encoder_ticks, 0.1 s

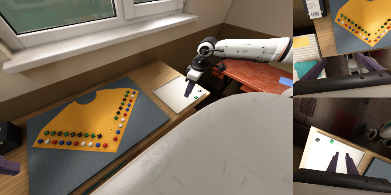R joints 55 96 -68 111 -91 77 1, 331 -490 868, 0 1 -100, -26 97 1, 28. L joints 104 59 -81 126 -71 102 -110, 340 230 1040, 0 0 -100, 0 -100 0, 128. Torso joints 358. Base. Camera 132 -47 1323, 52 -39 -76, -60 -80 0
2676,3137,1273,3307,1011,2921,2057,28,3235,2720,1124,3482,1237,3212,792,128,358,0,0,2048

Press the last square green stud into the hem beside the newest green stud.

2655,3173,1255,3248,1035,2883,2069,28,3235,2719,1123,3481,1236,3212,792,128,358,0,0,2048
